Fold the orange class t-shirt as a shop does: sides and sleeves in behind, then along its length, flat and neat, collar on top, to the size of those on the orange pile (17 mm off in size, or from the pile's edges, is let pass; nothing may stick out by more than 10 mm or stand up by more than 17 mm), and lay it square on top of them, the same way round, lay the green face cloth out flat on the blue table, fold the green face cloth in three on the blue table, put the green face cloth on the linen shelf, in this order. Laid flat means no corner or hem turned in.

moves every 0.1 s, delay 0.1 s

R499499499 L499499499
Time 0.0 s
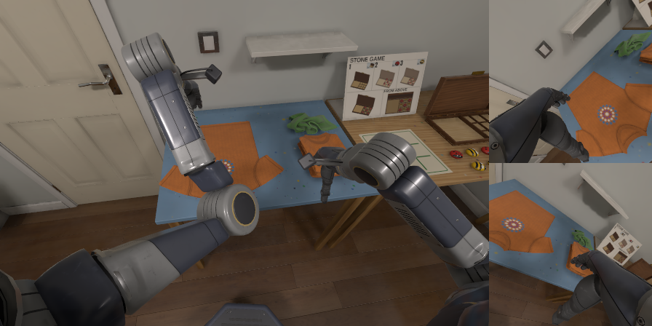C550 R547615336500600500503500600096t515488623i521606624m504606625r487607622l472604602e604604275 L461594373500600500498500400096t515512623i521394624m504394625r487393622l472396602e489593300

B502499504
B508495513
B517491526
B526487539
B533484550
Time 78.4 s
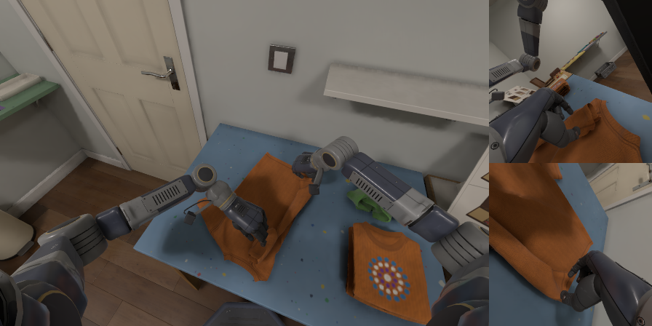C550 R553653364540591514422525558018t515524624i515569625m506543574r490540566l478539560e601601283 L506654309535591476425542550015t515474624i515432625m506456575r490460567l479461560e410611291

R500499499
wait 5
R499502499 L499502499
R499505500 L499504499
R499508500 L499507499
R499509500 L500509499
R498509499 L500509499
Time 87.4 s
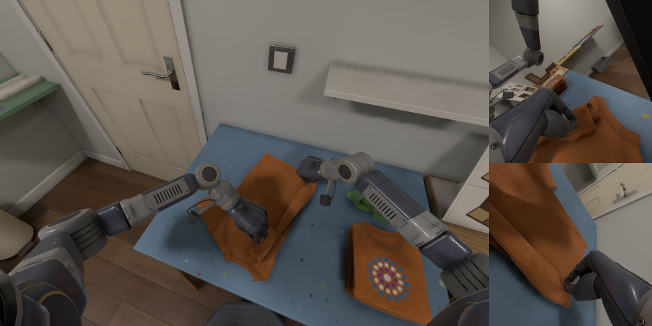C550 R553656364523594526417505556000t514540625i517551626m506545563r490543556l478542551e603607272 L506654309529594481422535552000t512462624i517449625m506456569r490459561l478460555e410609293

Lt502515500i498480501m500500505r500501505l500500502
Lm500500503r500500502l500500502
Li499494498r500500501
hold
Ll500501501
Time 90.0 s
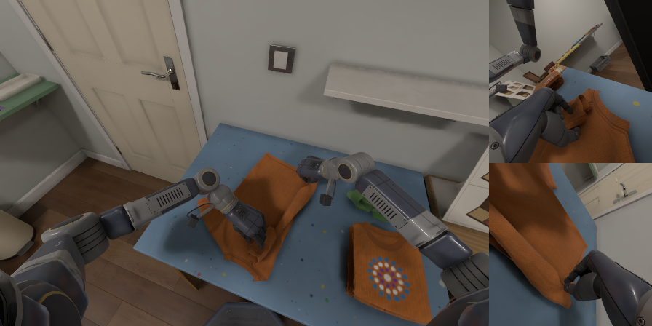C550 R553656364523594526417505556000t514540625i517551626m506545563r490543556l478542551e604607272 L504661310529594481422534552017t515475624i515430625m506456574r490460566l479461560e411611292

L500502499t500496500i500505500
L500503498t500496500i500505500
L500503498t500497500i500505500
L500503499t500497500i500505500
L500503499t500498501i501506500
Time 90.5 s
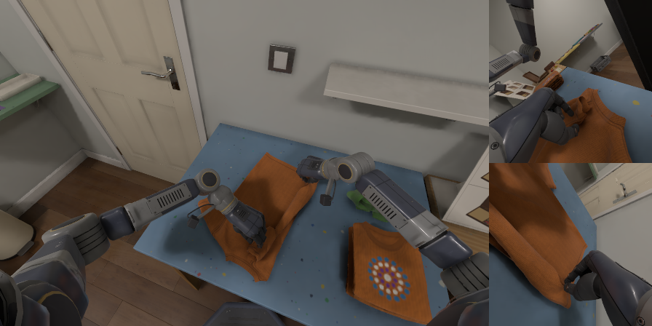C550 R553656364523594526417505556000t514540625i517551626m506545563r490543556l478542551e604607272 L505662310529594481422534552005t515468624i515438626m506457574r490460566l479461560e411611292

L500503499t500498501i501506500
L500503498500500501500t500498501i501506500
Lt500497501i501506500
L500502498500500500500t500497500i501506499
L500502499t500497500i501507498
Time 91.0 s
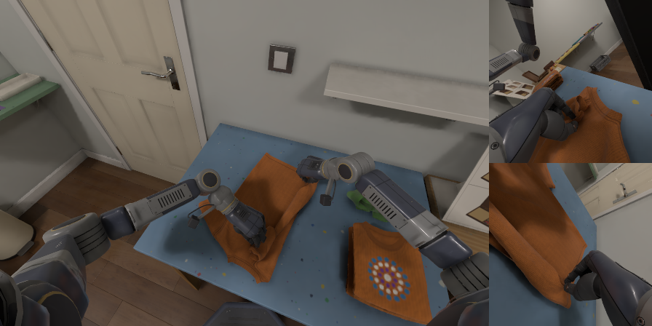C550 R553656364523594526417505556000t514540625i517551626m506545563r490543556l478542551e604607272 L505662310528594481422534552000t515461624i516445626m506457574r490460566l479461560e411611292

Lt500495500i501507498
Li500502499
Lt500494498i501509497l500500499
Lt501488495i502517494m500500497r500500497l500500498
Lt502483492i504523491l501500497
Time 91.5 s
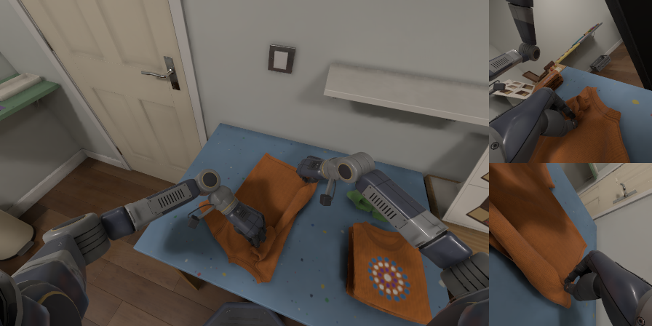C550 R553656364523594526417505556000t514540625i517551626m506545563r490543556l478542551e604607272 L505662310528594481422534552000t515459625i516444626m506457574r490460566l479461559e411611292

Lm500500497r500500497
Lt502482493m500500497r500500497l501499497
Lm500500497
L500501499m500500497r500500497l500500498
L500499499m500500497r500500497l500500498
L500497499m500500497l500500498
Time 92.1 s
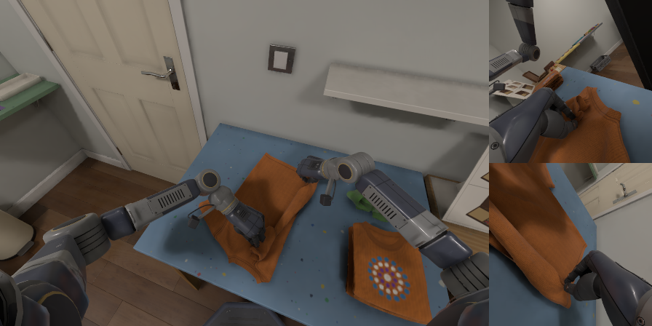C550 R553656364523594526417505556000t514540625i517551626m506545563r490543556l478542551e604607272 L505662310528594481422534552000t515460624i516446626m506456568r491460560l479461555e411611292

L500493499m500500497r499499497l500499498
L501490499m500500497l500499498
L501489498m500499498
L501489498m500499498r500499499l500499499e498494504
L501490499r500498499e498494505
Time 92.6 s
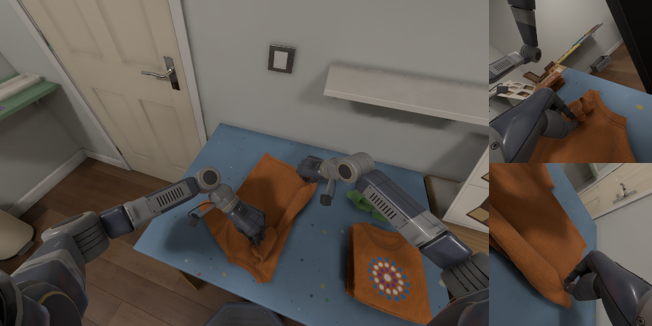C550 R553656364523594526417505556000t514540625i517551626m506545563r490543556l478542551e603607272 L505658310528594481422534552000t515460624i516446626m506456564r490459557l479460552e410610293

L501491499l500499499
L500493499
L500495499
L500497499
hold
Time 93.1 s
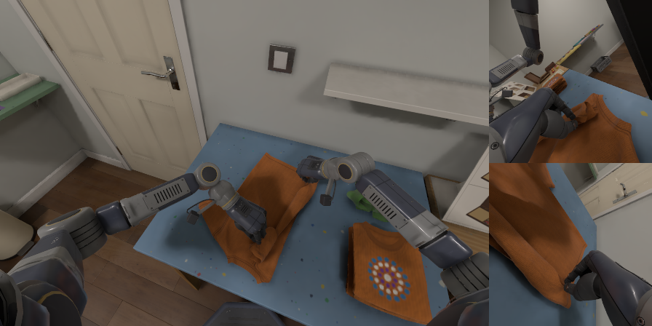C550 R553656364523594526417505556000t514540625i517551626m506545563r490543556l478542551e604607272 L506654310528594481422534552000t515460624i516446626m506455563r490457556l478458551e410608294

hold
R501498499 L502495498501500500500
R504496500 L506489498
R506494501 L509485498501500501500
R508494501 L511482498502500503500
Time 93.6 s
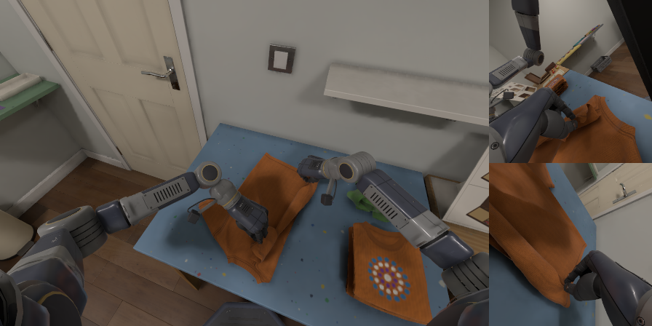C550 R555655364523594526417505556000t514540625i517551626m506545563r490543556l478542551e604606272 L508651309528594482422533552000t515460624i516446626m506455563r490457556l478458551e410607296

R509494500 L512481498502500503500
R509494500 L512481497502500503500e507486516
R508494499 L513482495502500503500
R509494499e505494500 L513482495503500503500
R510495499 L513483494503500503500
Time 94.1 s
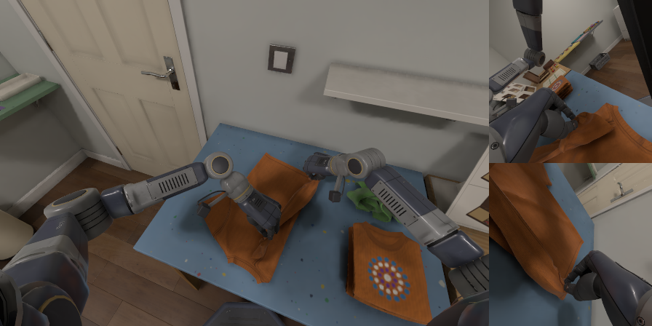C550 R559652365523594526417505556000t514540625i517551626m506545563r490543556l478542551e606604270 L514641308522596485420526554000t515461625i516446626m506455563r490457556l478458551e414600304

R511495498 L514483493503500503500
R511495497500500501500 L515482493503500503500
R511495497 L515481492503500504500
R512496497501500501500 L516482492503500504500e518480517
R513496497502500502500 L517484492503500505500
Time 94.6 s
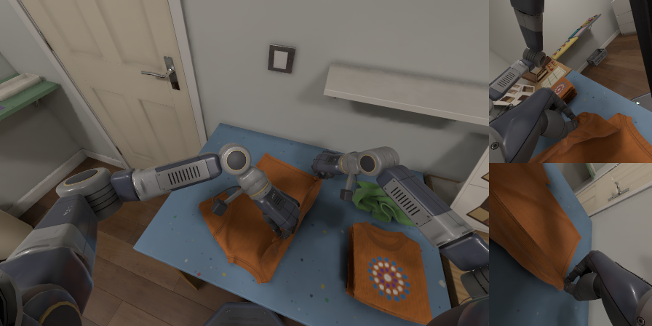C550 R566650364522594526417504556000t514540625i517551626m506545563r490543556l478542551e608603267 L523631305515598491418517555000t515461625i516446626m506455563r490457556l478458551e422591312

R512497496 L517487491503500505500
R511498496501500502500 L517491491504500505500
R510499495 L517495491504500505500
R510499495501499501500 L517498490504500505500
R510500495501499501500 L517500489504500504500
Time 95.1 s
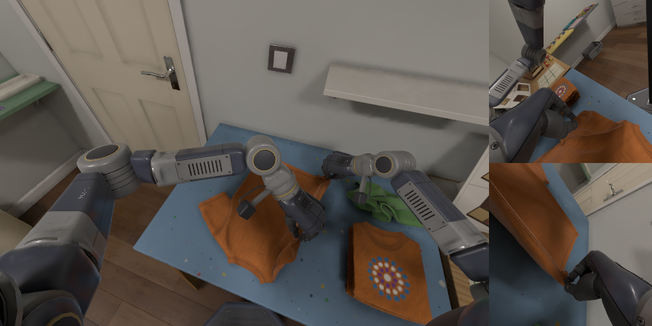C550 R572649362519594528417500556000t513541624i518550625m506545563r490543556l478542551e609604262 L532627301505600497417505556000t515461625i516446626m506455563r490457556l478458551e435583319

R510502495501500502500 L517502489504500505500e526487506
R509503496 L517504488504500505500e528486505
R509504496501500501500 L517505486504500505500
R508505495501500501500i502485493e500501494 L516507486504500505500
R506505495501500501500 L515509487503500505500
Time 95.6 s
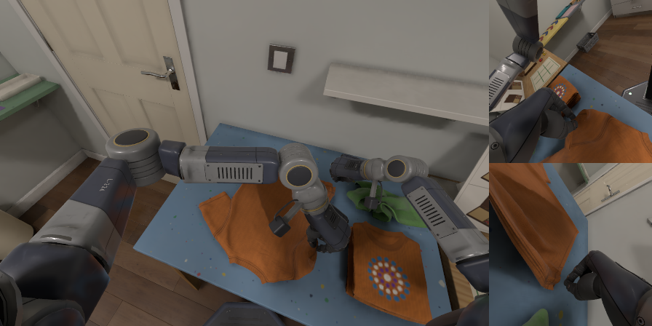C550 R578651361516594530417496555000t510545623i518547624m506545563r490543556l478542551e609606258 L542629295494600505417493556000t515461625i516446626m506455563r490457556l478458551e450577321

R505504496t507515495 L512508490503500503500
R503503497501499501500t507504500i500497499m500500501r500500501l501500501 L508506492502500502500
Rt507503500i500498499m500499504r500499503l501499503 L503503496
R500499499500500500500t507501500i499501500m500499506r500498505l501498504
Rt506500501i499502501m500499507r500498506l500498505 L499499499501499500500
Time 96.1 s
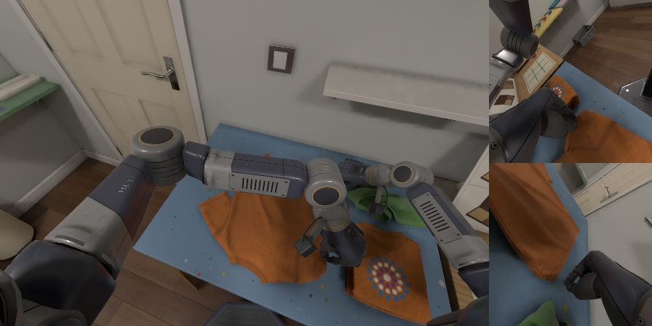C550 R580653360514594532416494555000t509543624i518548625m506544565r490542558l479541553e608607256 L547632292489599508418487556000t515461625i516446626m506455563r490457556l478458551e457576321

Rt505500500i499504501m500500506r500499505l500499504
R499499499m500500505r500499504l500500504 L499499499500500500500
Rt505504499i501498499m500500502r500500502l501500502
Rt505505499i501497499m500500499r500500499l501500499
Rt505504499m500500497r500501498
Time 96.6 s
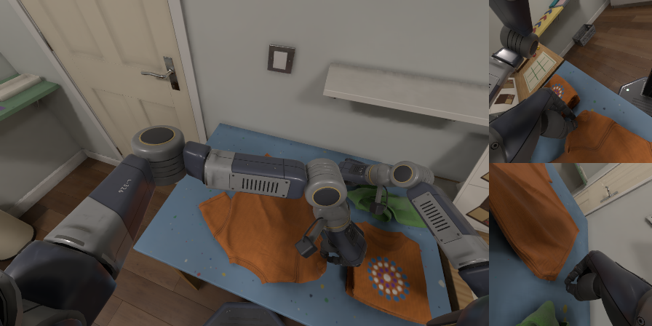C550 R580653360514594531417495555000t510543623i518550625m506544571r490541563l479539557e609607256 L547632292489599508418486555000t515461625i516446626m506455563r490457556l478458551e457576321

Rm500500497r500500497l500500498
R498499499m500500497r500501498l500501498
L498500499
hold
Ri501498499r500500499
Rt504502499
Ri501499500
hold
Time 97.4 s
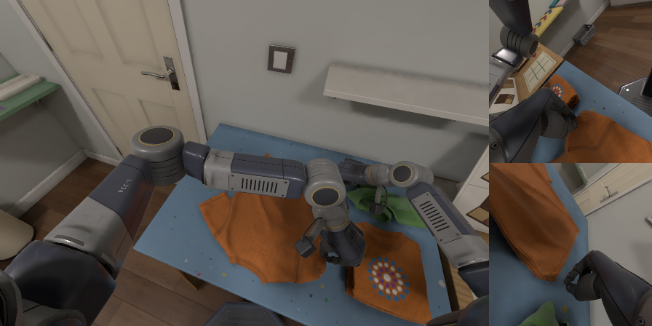C550 R580653360514594531417495555000t510543623i519550625m506544568r490541561l479540555e609607256 L546632292489599508418486555000t515461625i516446626m506455563r490457556l478458551e457576321

Rt504500500i501501501
Rt503490501i499509502m500500503r500500502l500500501
Rt503479501i498521502m500500505l500500502
Rt502477500i498521500m500500506
Rt501484500i498518499r499500502l500500502
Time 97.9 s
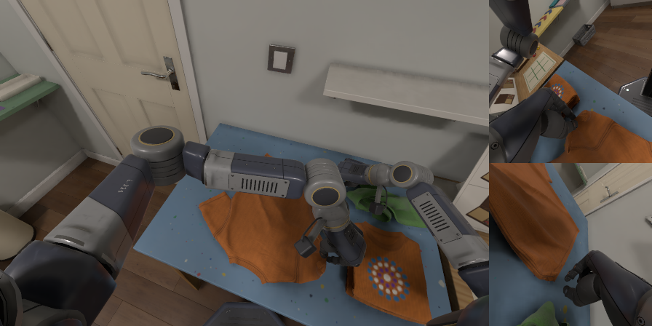C550 R580653360514594531417495555014t513526624i518566628m506543573r490541562l479540557e609607256 L546632292489599508418486555000t515461625i516446626m506455563r490457556l478458551e457576321

Rt500493500i498508498
Rt500499500r500500502
Rr500500502l500499501
Rt501501500
Ri499499500r500499501
R497499498499500499500l501500501
R495499496499499498500t501501501l501500501
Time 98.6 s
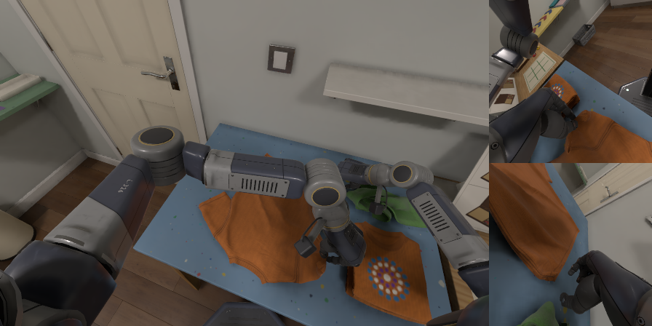C550 R580653360515594531417495555023t514520624i516573626m506543575r490540566l478539559e609607256 L546632292489599508418486555000t515461625i516446626m506455563r490457556l478458551e457576321

R492500495498499496500
R490502494497499495500
R490503494497498495500
R492504494498498496500
R493506495
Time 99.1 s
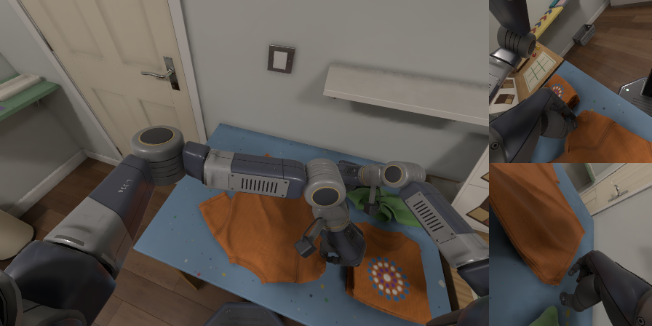C550 R576655357521594527415504553022t515521625i515573626m506543575r490540566l479539560e609606258 L546632292489599508418486555000t515461625i516446626m506455563r490457556l478458551e457576321

R495508496499500499500
R497509498
R498510499
R498510498
R498509498
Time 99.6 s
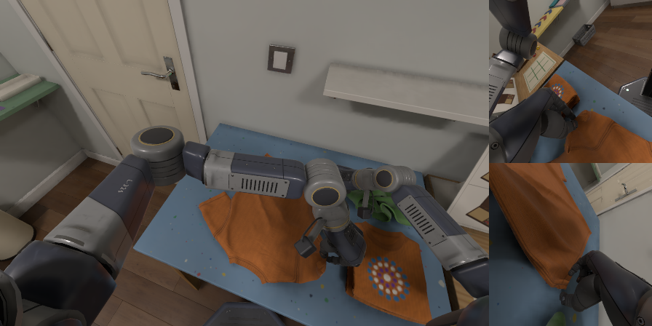C550 R575660356522594526415506552022t515521625i515573626m506543575r490540566l479539560e608608257 L547632292489599508418486555000t515461625i516446626m506455563r490457556l478458551e457576321

R499506499e500500501
hold
hold
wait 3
R500500499
hold
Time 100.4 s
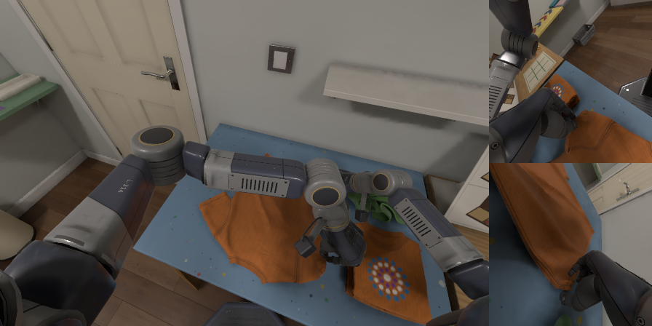C550 R574662356522594526415506552022t515521625i515573626m506543575r490540566l479539560e608608257 L547632292489599508418486555000t515461625i516446626m506455563r490457556l478458551e457576321

R499501500
R499501500
hold
R500501499
hold
hold
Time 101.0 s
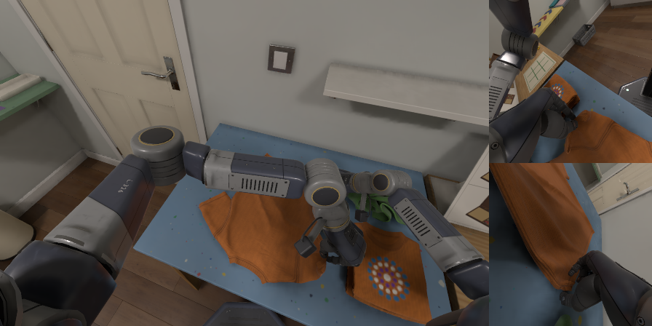C550 R575663356522594527415505552022t515521625i515573625m506543575r490540566l479539560e608608257 L547632292489599508418486555000t515461625i516446626m506455563r490457556l478458551e457576321

Rt500506500i500495500
hold
Ri500494500
Rt500505500i500494500
Rt500505500i501494500
Rt500505500i501494500
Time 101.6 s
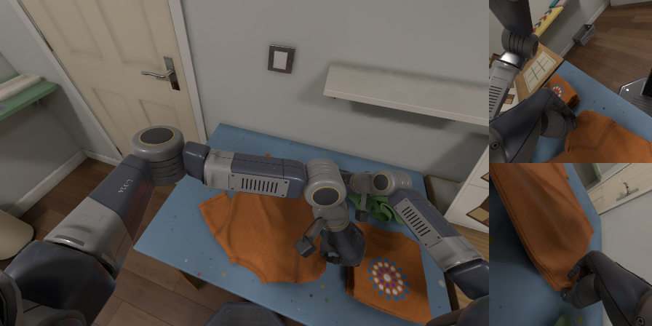C550 R575663356522594527415505552011t515529625i515566626m506543575r490540566l479539560e608608257 L547632292489599508418486555000t515461625i516446626m506455563r490457556l478458551e457576321

Rt500505500i501493500
Rt500505500i501493500
Rt500505500i501493500
Rt500505500i501493500
Rt500505500i501493500
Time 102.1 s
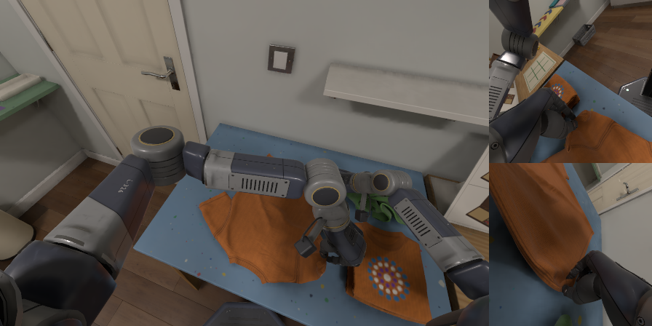C550 R575663356522594527415505552000t515536625i516558626m506543575r490540566l479539560e608608257 L547632292489599508418486555000t515461625i516446626m506455563r490457556l478458551e457576321

Rt500506500i501492499
Rt499506500i501491498
Rt500507500i501492498
Rt500507499i501496499
Rt500508497i501491497m500500499
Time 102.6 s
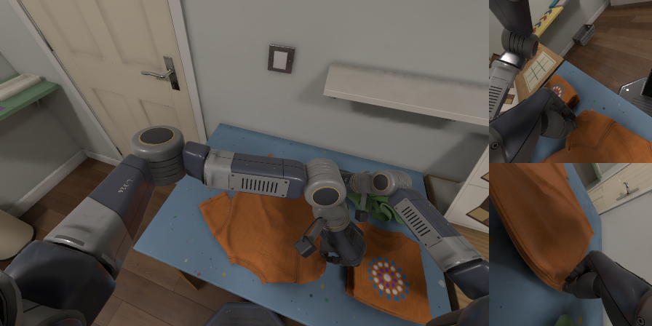C550 R575663356522594526415505552000t515539626i516554626m506543575r490540566l479539560e608608257 L547632292489599508418486555000t515461625i516446626m506455563r490457556l478458551e457576321

Rt501515495i503485495m500500497r500501498l500500498
Rt501518494i503481493r500500497
Rm500500497l501500497
Rm500500497r500500497
Rm500500497r500500497l501501498
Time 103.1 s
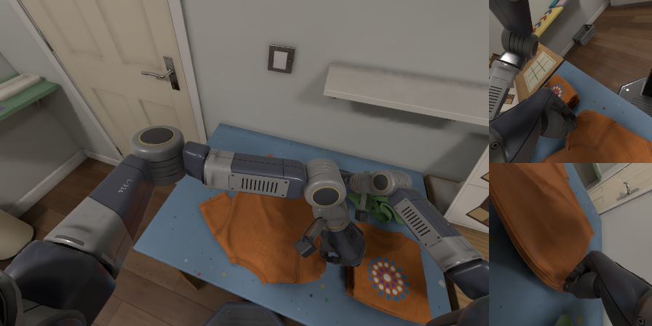C550 R575663356522594526415505552000t515539626i516554626m506544571r490540563l479539557e608608257 L547632292489599508418486555000t515461625i516446626m506455563r490457556l478458551e457576321

R499500499m500500497l500500498
Rm500500497r500500497l500500498
Rm500500497l500500498
Rm500500497r500501497l500501498
Rm500500497l500501498
Rr500501498l500501498
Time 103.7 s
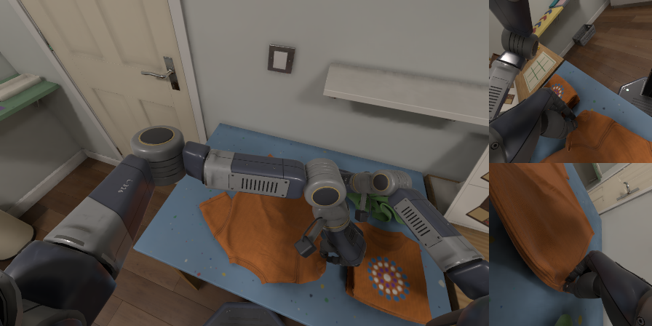C550 R575663356522594526415505552000t515539626i516554626m506544566r490540558l479540553e608608257 L547632292489599508418486555000t515461625i516446626m506455563r490457556l478458551e457576321

Rm500501498l500501498
Rr499501499
hold
R499501499r500501499
Rr500502499
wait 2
R500498500 L495498502499500499500
R500496501500500501500 L491496506499500498500
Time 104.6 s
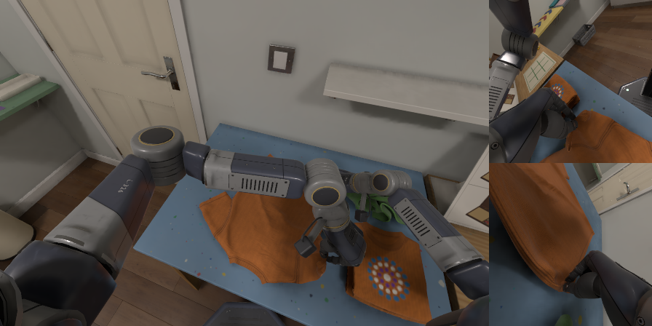C550 R575663356522594526415506552000t515539626i516554626m506545563r490543556l478542551e608608258 L546632292490599508418487555000t515461625i516446626m506455563r490457556l478458551e456576321

R500494502501500501500 L487495511498499497500
R500492502 L484495513497499496500
R501491502501501501500 L482496514497499496500
R500491502 L482497513497499496500e474505499
R500492503500501500500 L483499513497499496500
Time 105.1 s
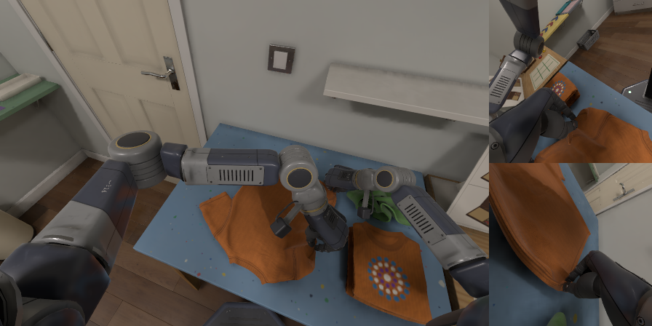C550 R575659358521594527415503553000t515539626i516554626m506545563r490543556l478542551e608607258 L538630299497600503416496554000t515461625i516446626m506455563r490457556l478458551e443580321

R500493503 L482500513497499496500
R500493503500501499500 L482500513497500496500
R498493504499501498500 L482501513497500496500
R496493505498501496500 L481504513497500496500
R496494505497501495500 L481505512497500496500
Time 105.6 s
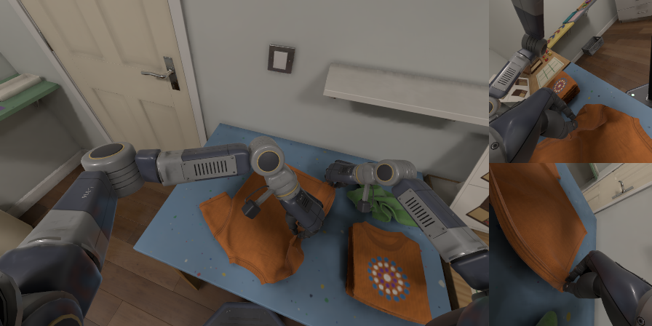C550 R575656360524594525416507554000t515539626i516554626m506545563r490543556l478542551e609604262 L529631307505600497416506553000t515461625i516446626m506455563r490457556l478458551e430586317

R495495505497501495500 L482506512498500496500e480511491
R495496506497501495500 L482507512498500496500e482509491
R495497506497501494500 L483508511497500496500e485510491
R495498504497501494500 L484509510497500496500
R494500504497501495500 L484511510498500496500
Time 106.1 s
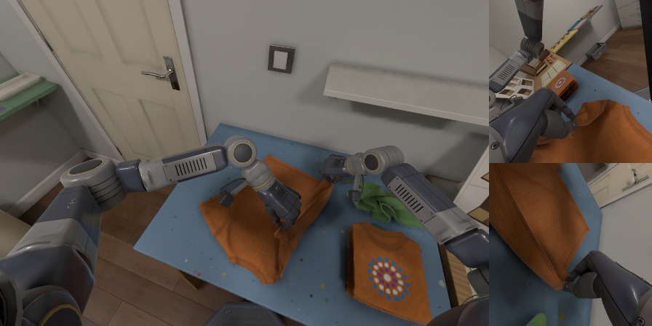C550 R573654363534592519419519555000t515539626i516554626m506545563r490543556l478542551e609600271 L520635313513599492416515553000t515461625i516446626m506455563r490457556l478458551e420592311

R494500504497501495500 L485512510498500496500
R494500504496501494500 L485514509498500496500
R495500504496501494500 L486515508498500496500
R494500504497501494500 L487517508497500497500
R494501504497501494500 L488517508497500497500
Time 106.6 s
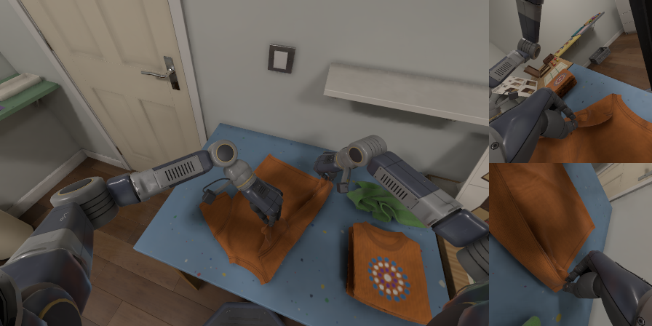C550 R571654366544589512423531555000t515539626i516554626m506545563r490543556l478542551e607596280 L513643318520597487418524552000t515460625i516446626m506455563r490457556l478458551e416600305

R494502504497501494500 L489517507498500496500e498509493
R494503504497501494500 L491518506498500496500e499508493
R493504503496501494500 L492518504498500497500e502509494
R494505503497501495500 L493516504498500497500e503509494
R495504502498501496500 L494513503499500497500e503507496
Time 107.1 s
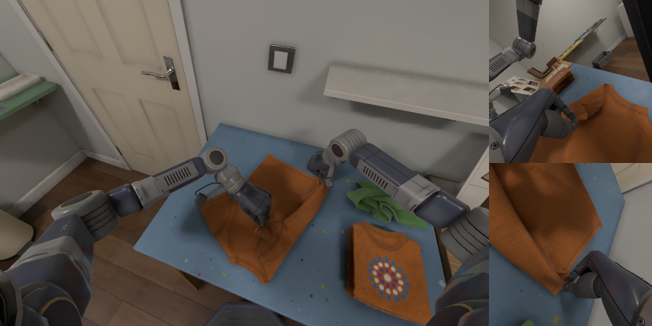C550 R568657368554584505428543554000t515539626i516554626m506545563r490543556l478542551e602594288 L508653322527595483420532551000t515460625i516446626m506455563r490457556l478458551e415605301

R497503501498501497500 L496510502499500498500
R498501500499500498500
hold
hold
hold
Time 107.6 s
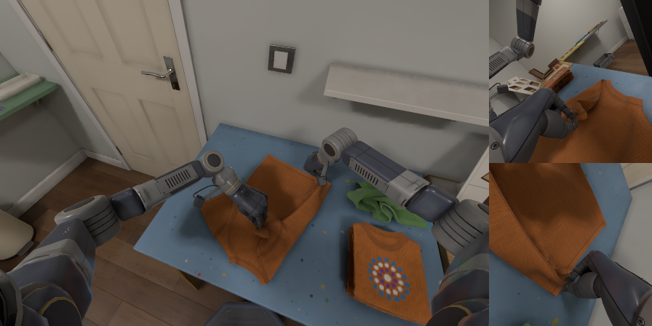C550 R568658368556583503429546554000t515539626i516554626m506545563r490543556l478542551e600594291 L507656322528594482420534550000t515460625i516446626m506455563r490457556l478458551e416606300

hold
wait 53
R500498498 L502495497
R501497497501500501500 L504489494501500501500
R502496497501500502500 L506483491502500502500
R502496497501500502500 L508481489502500502500
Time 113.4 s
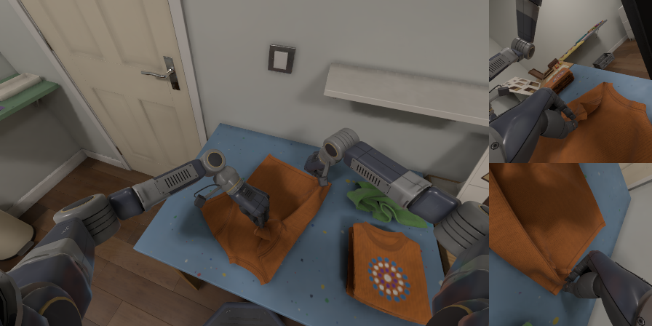C550 R568657368555583504429544554000t515539626i516554626m506545563r490543556l478542551e602594289 L509652320527595483420532551000t515460625i516446626m506455563r490457556l478458551e415605300

R502496497502500502500 L510481489502500503500
R502496497502500503500 L511481489502500503500e501488510
R503496497502499503500 L512483488502500503500
R502497496502499503500e505499494 L512485487502500503500
R502497496502500503500 L512487487503500503500
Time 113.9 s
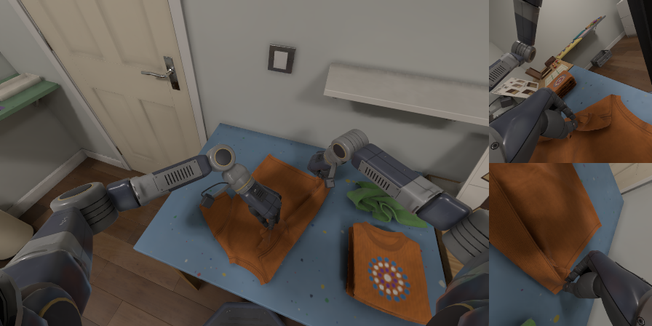C550 R569655367551586507426539555000t515539626i516554626m506545563r490543556l478542551e604594285 L515642315521597487418525552000t515461625i516446626m506455563r490457556l478458551e416600305

R502497496502500502500 L513489487503500504500
R503497496501499503500 L514491486503500504500
R503497497501499503500 L515492486503500504500
R503498496502500503500 L516493485503500505500
R502498496502499503500 L517493484503500506500e518484515
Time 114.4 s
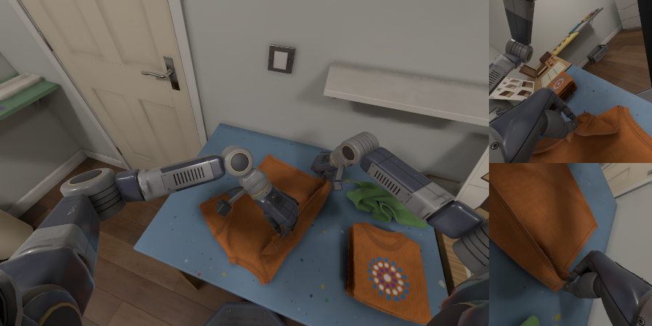C550 R571654365546588510424533555000t515539626i516554626m506545563r490543556l478542551e607595281 L523638308512599492417515553000t515461625i516446626m506455563r490457556l478458551e422594311

R503498496502499503500 L518494483504500505500
R503498496502499503500 L518495484504500505500
R502498496502500503500 L518497485503500505500
R502498497502500503500 L518500485503500504500
R502499497502499503500 L519505485504500504500
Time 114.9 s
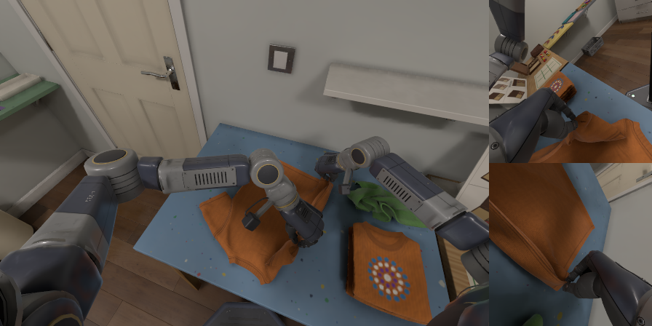C550 R572654364540590514421526556000t515539626i516554626m506545563r490543556l478542551e609597276 L533636300502600499416503554000t515461625i516446626m506455563r490457556l478458551e435587318

R502499496502499503500 L520509484504500505500e531491506
R502499496502500503500 L520511484503499505500e531492504
R501499497502500502500 L518511486503499504500
R501499497 L513509490502500503500
R500499498500499501500 L507505494
